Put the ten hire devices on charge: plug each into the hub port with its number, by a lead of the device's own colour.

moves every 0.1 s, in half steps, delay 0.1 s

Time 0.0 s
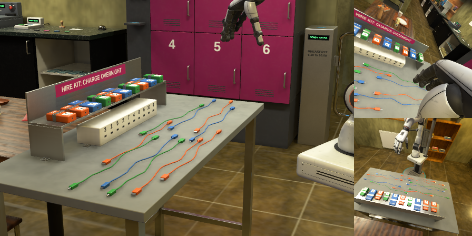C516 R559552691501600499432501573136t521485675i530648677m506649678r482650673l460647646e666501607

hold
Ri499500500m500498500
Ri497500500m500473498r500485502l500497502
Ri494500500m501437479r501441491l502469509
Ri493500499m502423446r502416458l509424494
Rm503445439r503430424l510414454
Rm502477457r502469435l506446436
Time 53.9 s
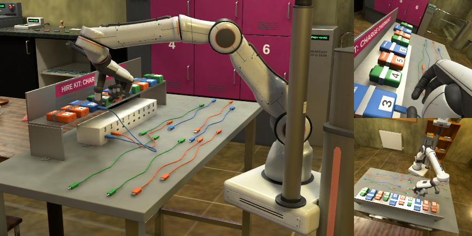C516 R441606671483598514562500578007t524547655i525587657m509562601r486558589l469556580e539541628

R584530583498562497500m500500503r500500503l501500502
R580534585498562497500m500500502l501500502
R577538588498562497500m500500501r500499502l501500502
R575538589500562497500
R577540590500564497500
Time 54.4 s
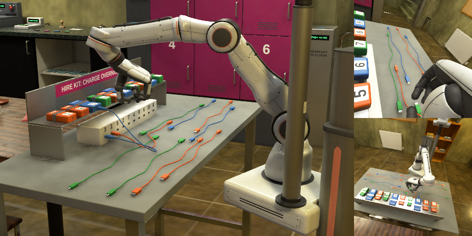C516 R462613692493598517593501537006t524547655i525587657m509562605r486558593l470556584e538543639

R575542589499562498500
R573544585499560498500
R572546584502558499500
R564548572500552500500
R553548561500542500500
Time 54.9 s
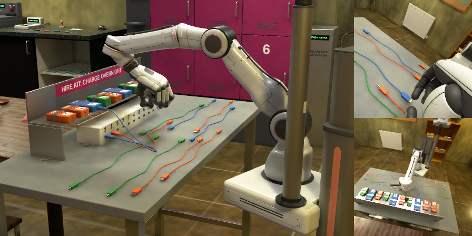C516 R480623713503598518599500485006t524547655i525587657m509562605r486557594l470556584e536550656

R536540541500528500500
R519530521500514500500
R507516507
hold
hold
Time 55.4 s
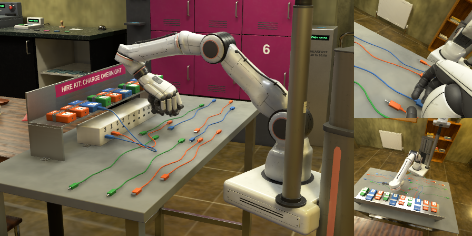C516 R490634725508598516590499457006t524547655i525587657m509562605r486557594l470556584e536556665

R502496499500500500500
hold
hold
R506502508
R510506517
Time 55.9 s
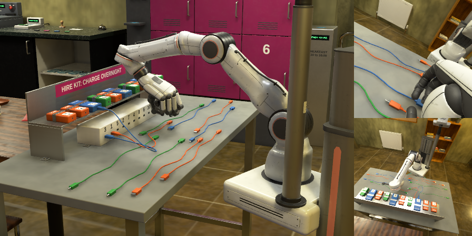C516 R490634725509598516590499457006t524547655i525587657m509562605r486557594l470556584e536556665

R512512528
R513518532
R511530526
R508536514
R503530505
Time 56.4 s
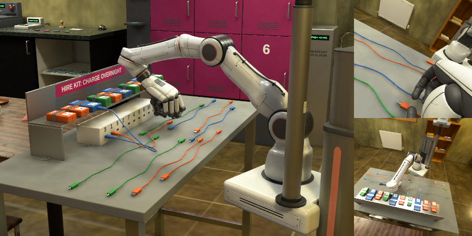C516 R492639732509598516590499457006t524547655i525587657m509562605r486557594l470556584e535559669

R502520499501498502500
R502510499
hold
Rt500499500
hold
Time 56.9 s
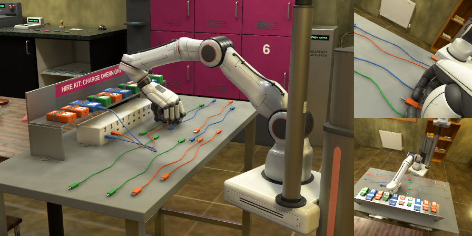C516 R492645732508598516591500458007t524546655i525587657m509562605r486557594l470556584e535560669

hold
R502500499
hold
hold
R503500500i499500500
hold
R503502500
hold
Rt501500500i500501500
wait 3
Rt500504500i500495500
hold
Rt500504500
Rt500503500i501495500
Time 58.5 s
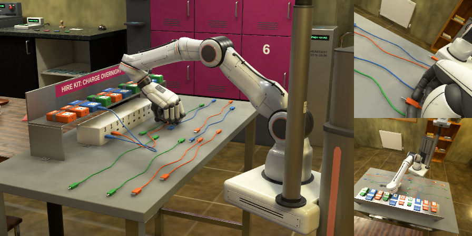C516 R492645732508598517591500458003t525549654i525584656m509562605r486557594l470556584e535560669

hold
Rt500503498i501496498
Rt501514494i502487493m500500497r500501496l500500497
Rt503523488i504478487m500499495r500500496l501500496
Rt503525487i505477485r500500496l501501496
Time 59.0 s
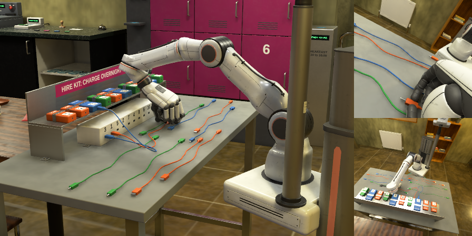C516 R492645732508598517591500458000t525550654i526581656m509562605r486557594l470556584e535560669

Ri505476485m500500495r500500496l501501496
Rm500500495r500500496
Rr500501496l500501497
Rt504526486m500500496r500501496l500501497
R502494499m500500496r499501496l500501497
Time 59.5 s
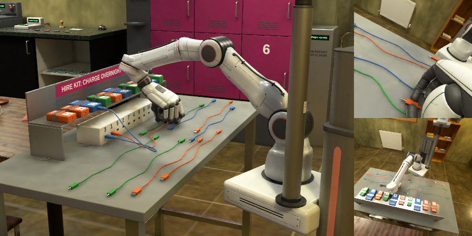C516 R492645732508598516591500458000t524551654i526580656m509561596r486557586l470557578e535560669

R502482499
R503462500t503524487i504477485m500501496r499501497l500501497
R504442499t503520490i504480488m500501496r500501496l500501497
R501422494500498500500t502516492i502484491m500501496l500501497
R495406486500496500500m500502498r500502498l500501498
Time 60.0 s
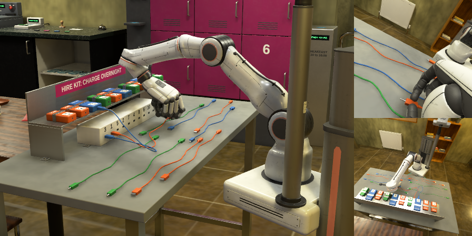C516 R493638732508598516591500458000t524552654i527580657m509562590r486559581l469559573e536558669

R483410463502486499500t503518491i504481489
R466426431502470499500t503521489i504479487r499503500
R452446404500460497500t503523487i505477485m500500501l501500501
R449458394500456497500t504526486i505475484r500501500
R449470394499454498500t504525486
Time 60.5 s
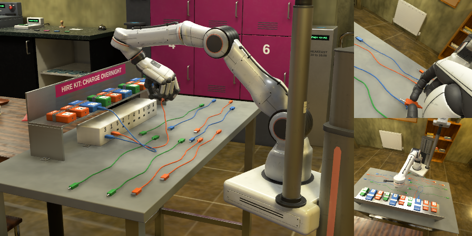C516 R485617719504598518597500477000t524552654i527580657m509564588r485561579l469560571e538549657

R447474395500454500500
R447478395500454500500
R449480394500454500500
R449482394498454501500
R446482393498454501500
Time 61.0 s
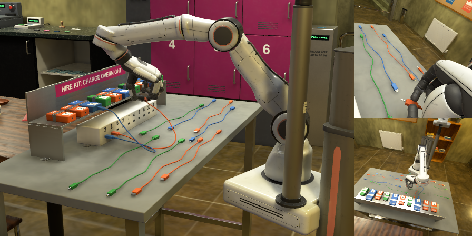C516 R470610690497598519598499521000t523552654i526580657m509564589r486562579l469560572e540541639

R447482395498454501500
R446484396498454501500
R445486395498452501500
R444486397498452501500
R444488397498454501500
